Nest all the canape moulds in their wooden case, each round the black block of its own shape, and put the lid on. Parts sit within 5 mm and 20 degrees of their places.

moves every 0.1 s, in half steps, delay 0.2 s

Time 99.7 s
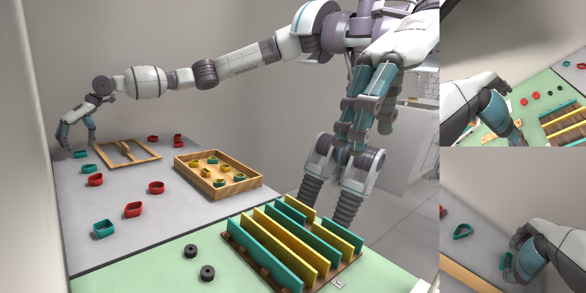C520 R365588480500600499425499434058t521519653i534597655m509597655e485517546 L558519338501600500577499563119t522514652i530370654m506370654e684505332

R500534500t500507500i500495500m500494500
R500532498i500495500
R502522498t500505500i500495500m500494500
R500512502t500504500i500495500
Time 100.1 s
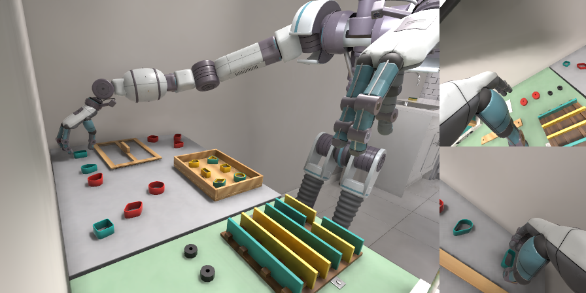C520 R365593480500600500426500433050t521523653i534594655m509593655e485519543 L558519338501600500577499563119t522514652i530370654m506370654e684506332

Ri500498500m500497499
Rt500506498i500498499m500497498
Rt501509498i500497499m500496498
hold
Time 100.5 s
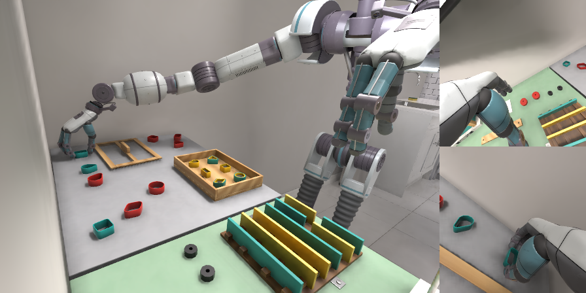C520 R366595480500600500425500433044t522526654i534590655m509589655e485519542 L558519338501600500577499563119t522514652i530370654m506370654e684505332

R500500498t500509499i499496500m500495499
hold
R500496500
R500474500e496486517
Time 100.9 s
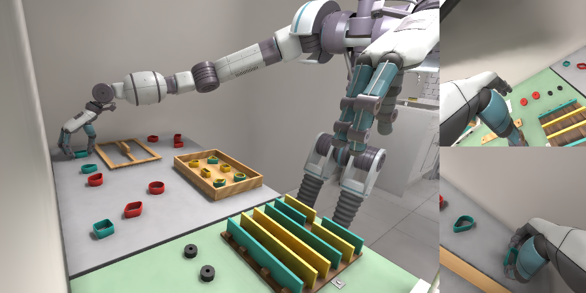C520 R365596480500600500425500433042t522527653i534590655m509589654e485519542 L558519338501600500577499563119t522514652i530370654m506370654e684505332

R504450499500496500500
R528432496500484500500
R559432487500472498500
R584452483500466498500
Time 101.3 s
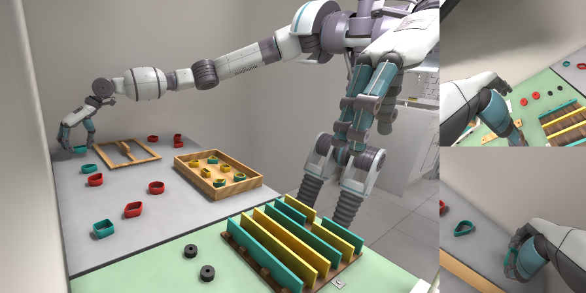C520 R366588480500600500427500431042t521527653i533590655m509589654e485517546 L558519338501600500577499563119t522514652i530370654m506370654e684506332

R602476476498466498500
R609496475500464498500
R609498475500464498500e523496559
R609500473497464496500e520494554
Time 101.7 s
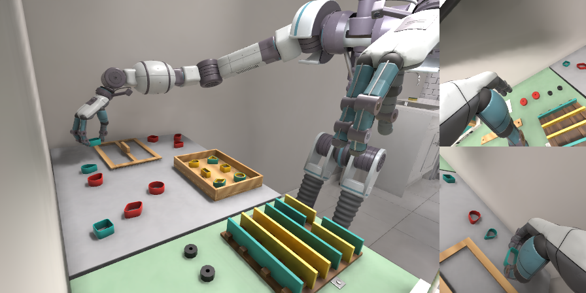C520 R385580476499600501446500416042t521527653i533590655m509589654e488516561 L558519338501600500577499563119t522514652i530370654m506370654e684506332

R611502473497464496500e519496546
R613504475499464496500
R609496473499464496500
R609502475499464496500
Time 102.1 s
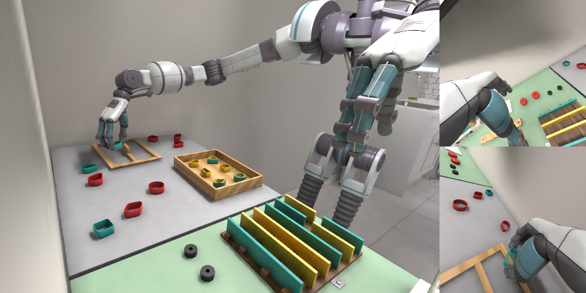C520 R411579470498600500473500404042t521527653i533590655m509589654e494515576 L558519338500600500577499563119t522514652i530370654m506370654e684506332

R611504473499464496500
R609500473499464496500
R609500473500464498500
R609502473500464498500
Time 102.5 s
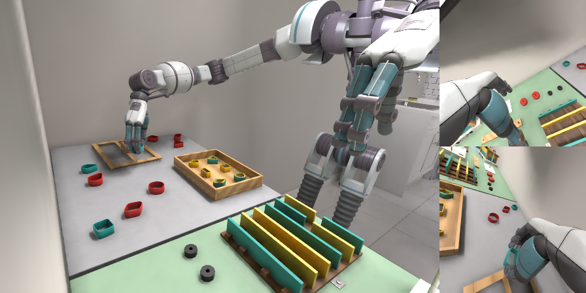C520 R432580465499600500495500400042t521527653i533590655m509589654e496514580 L558519338501600500577499563119t522514652i530370654m506370654e684506332

R611502475499464496500
R611500473499466496500e503502504
R611500473500466498500e502504498
R609500473500464498500e501510494
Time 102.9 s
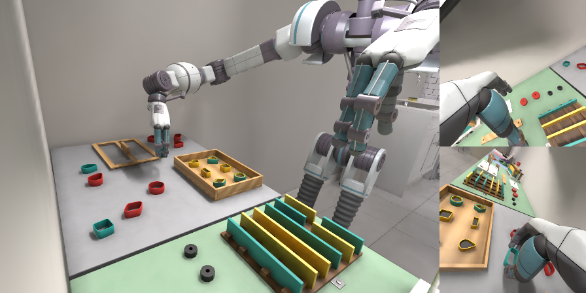C520 R455579460499600500521500402042t521527653i533590655m509589654e498515583 L558519338501600500577499563119t522514652i530370654m506370654e684506332

R607500473500464498500
R607506473499466496500
R599506475500468498500
R576512482500474498500
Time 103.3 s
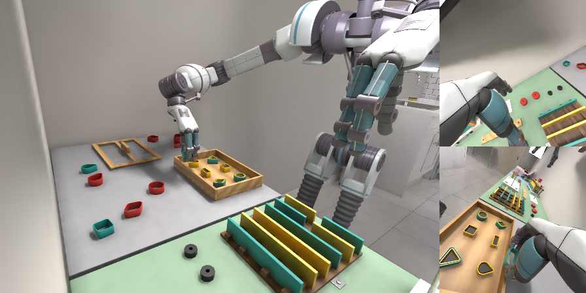C520 R481580454499600500548500412042t521527653i533590655m509589654e499517581 L558519338501600500577499563119t522514652i530370654m506370654e684506332

R550516486500480498500
R525516492
R508512497
hold
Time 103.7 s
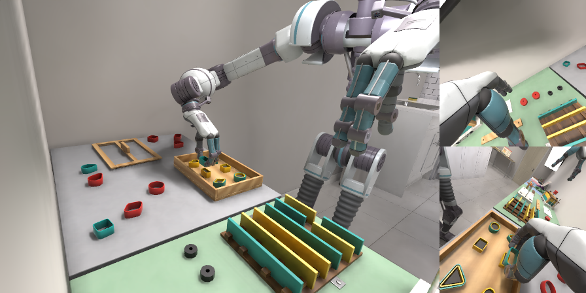C520 R494583451500600500560500420042t521527653i533590655m509589654e499521578 L558519338501600500577499563119t522514652i530370654m506370654e684506332

R500502500
hold
hold
R502512498502500498500
R501524496501500496500
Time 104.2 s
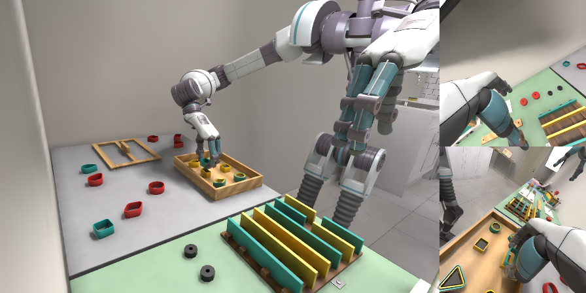C520 R494583451500600500560500420042t521527653i533590655m509589654e499522578 L558519338501600500577499563119t522514652i530370654m506370654e684506332

R499524496
R498516498
R500514500
R502518502
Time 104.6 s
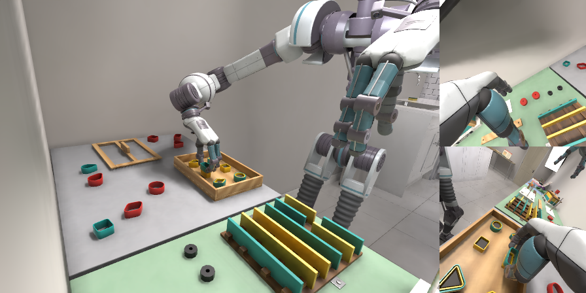C520 R494587450502600500560499420042t521527653i533590655m509589654e500524576 L558519338501600500577499563119t522514652i530370654m506370654e684506332

R500520502
R500520500
R500514500
R500508500
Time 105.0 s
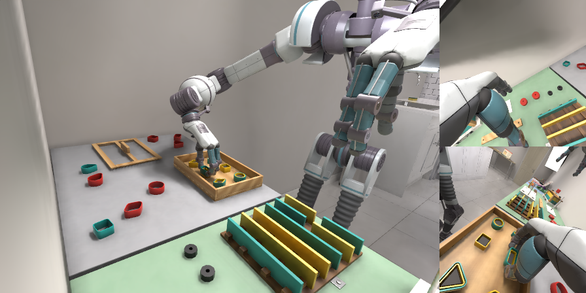C520 R494592450502600500560499420042t521527653i533590655m509589654e501526576 L558519338501600500577499563119t522514652i530370654m506370654e684506332

Ri500495499
R500502500
hold
hold
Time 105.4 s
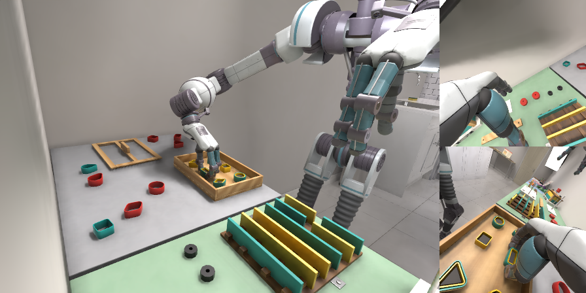C520 R494593450502600500560499420042t521527653i534589655m509589654e501526576 L558519338501600500577499563119t522514652i530370654m506370654e684506332

Rt500504500i500498500m500498500
Rt499500500i499500500m500500501
Rt500499500i500501500m500501500
Ri500501500
Rt500499500i500501500m500501499
Ri500502500m500502500
Rt500495500i500505500m500506500
Rm500505500
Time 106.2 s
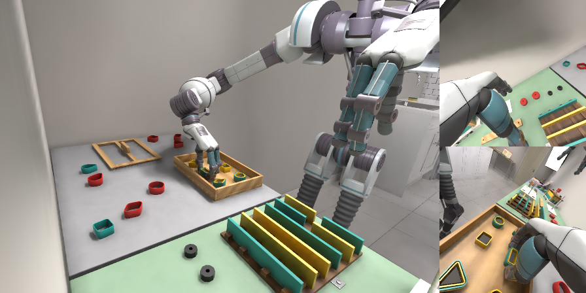C520 R494593450502600500560499420046t521525653i534591655m509591654e501526576 L558519338501600500577499563119t522514652i530370654m506370654e684506332

hold
hold
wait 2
R500490500
R500470500
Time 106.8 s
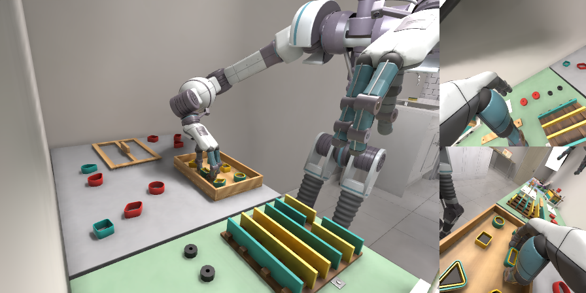C520 R494593450502600500560499420055t521520653i534596655m509596654e501526576 L558519338501600500577499563119t522514652i530370654m506370654e684506332

R493452491500506500500t500503500i500499500
R482444474502518500500t500502500i500498500m500498500
R467454455502528500500
R454472436500534500500e484506460
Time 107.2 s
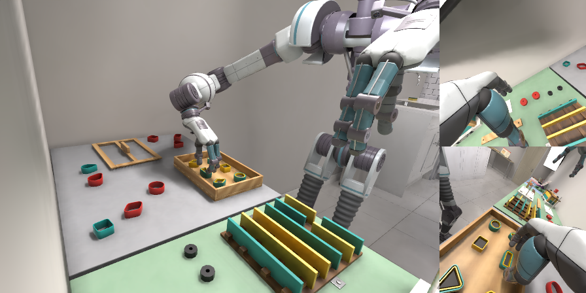C520 R492584448502600501555499417053t521522653i534595655m509596654e499524575 L558519338501600500577499563119t522514652i530370654m506370654e684506332

R446490425500536500500
R444496424500538502500
R446502423498538502500
R444500426498538502500
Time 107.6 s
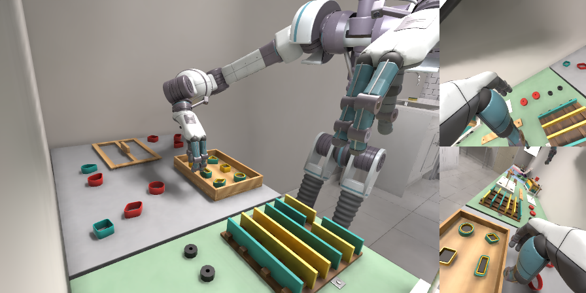C520 R482580433503600501532500405051t521522653i534594655m509594654e496527565 L558519338501600500577499563119t522514652i530370654m506370654e684505332

R444500426498538502500
R444500424501538504500
R444502424501538504500
R444500424499538504500
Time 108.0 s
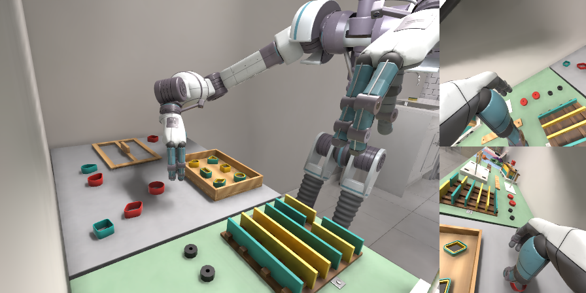C520 R470580417503600501505501400051t521522653i534594655m509594654e494532551 L558519338501600500577499563119t522514652i530370654m506370654e684505332

R446502423499538504500
R444500424499538504500
R444500424499540504500
R444500424499540504500
